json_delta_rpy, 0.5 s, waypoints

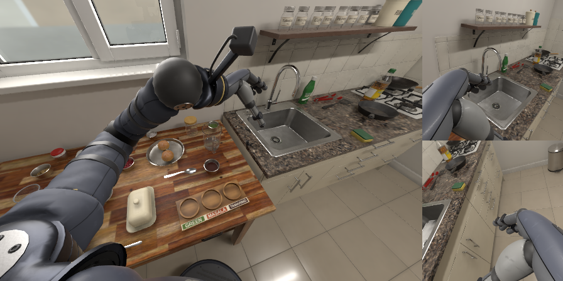R 355 -512 313, 66 47 -58, 46 -87 -18, 96, tips 15 -12 123, 21 106 124, 4 106 125, -13 107 122, -28 104 102. L 470 -10 499, 26 -70 -66, -96 -8 -28, 96, tips 15 12 123, 21 -106 124, 4 -106 125, -13 -107 122, -28 -104 102. Base. Head 16 44. Camera 131 23 677, 69 20 -69, 28 -96 0

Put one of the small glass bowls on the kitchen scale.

{"right": {"position": {"x": -2.8, "y": -0.6, "z": 0.2}, "rotation": {"roll": 0.0, "pitch": -0.1, "yaw": -0.1}}, "left": {"position": {"x": -2.0, "y": -1.3, "z": 0.8}, "rotation": {"roll": 0.0, "pitch": -0.1, "yaw": 0.0}}, "base": {"forward": 38.8, "left": 1.6, "turn_left": 4.6}}
